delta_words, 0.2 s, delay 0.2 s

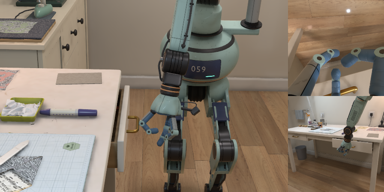R 61 699 1320, -17 95 -25, -49 -30 -82, 10, tips 0 1 146, 17 10 108, -17 9 108. Camera 678, 1 38 92, 100 -2 0

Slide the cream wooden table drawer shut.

R left 51 tipaway 0 open 1t500500500i500500500m499501500
